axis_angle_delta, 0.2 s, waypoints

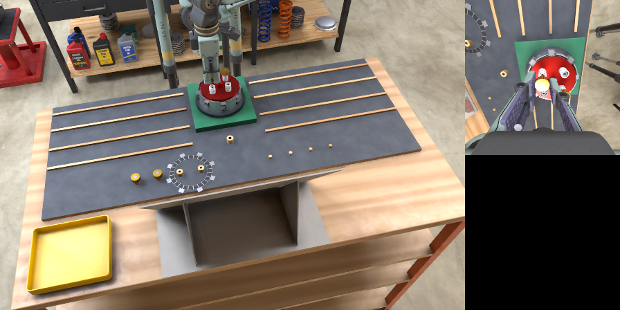R 559 -19 168, 0 0 -100, -100 6 0, 23. Base. Camera 1438 -110 926, -60 10 -79, 20 98 -3

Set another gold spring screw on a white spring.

position: 0.0 0.0 -1.3; rotation: -0.43 -0.09 -0.90 0.2; gripper: 1.2
base: 0.0 0.0 0.0
